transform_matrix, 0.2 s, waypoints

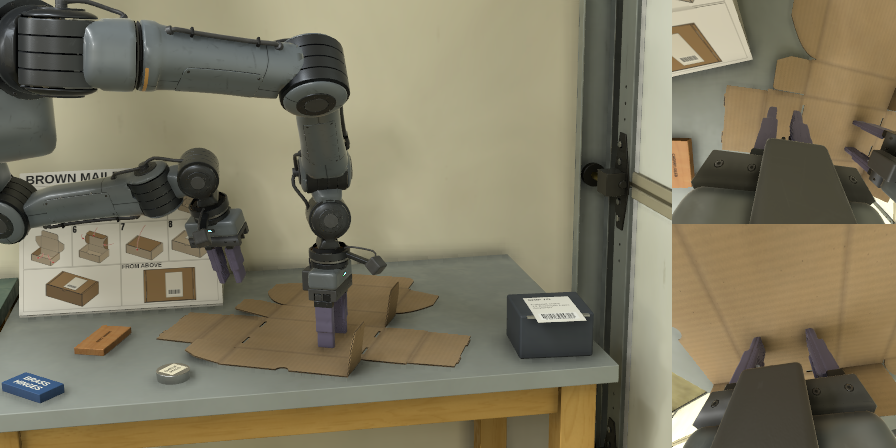R 514 -220 835, 0 0 -100, 87 49 0, 60. L 453 -23 915, 32 6 -95, 48 -87 10, 21. Base. Camera -609 -1456 1471, 65 71 -26, 73 -68 -3
right matrix: -0.493 0.870 0.003 0.514 0.870 0.493 -0.003 -0.220 -0.004 0.001 -1.000 0.835; gripper: 0.060
left matrix: 0.816 0.483 0.318 0.453 0.490 -0.869 0.063 -0.023 0.307 0.104 -0.946 0.915; gripper: 0.021
base: 0.000 0.000 0.000

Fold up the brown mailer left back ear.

right matrix: -0.489 0.872 -0.002 0.508 0.872 0.489 0.005 -0.219 0.005 0.001 -1.000 0.824
left matrix: 0.823 0.486 0.294 0.476 0.477 -0.873 0.106 0.015 0.308 0.052 -0.950 0.891; gripper: 0.000
